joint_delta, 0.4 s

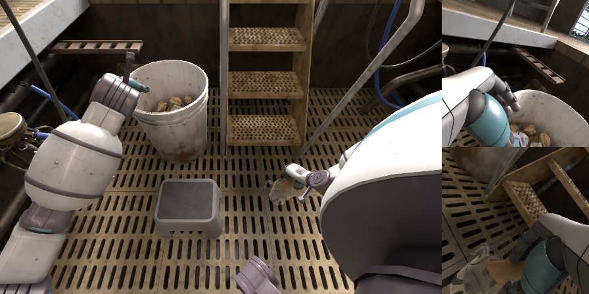R joints -8 76 -26 111 149 48 -65, 279 -566 266, -7 -18 -98, 95 -32 -1, 38, tips 21 25 153, 30 80 155, 6 87 154. L joints 90 10 -60 98 6 -71 112, 858 -226 696, 34 -68 -65, -89 -45 0, 40, tips 21 -28 153, 30 -89 154, 6 -88 155. Torso joints 184. Camera 261 -51 1111, 40 -40 -82, -71 -71 0

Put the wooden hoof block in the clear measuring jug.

R513483494484499492487485t503524495i500481494m500492497 L500500500500500500500501t500500500
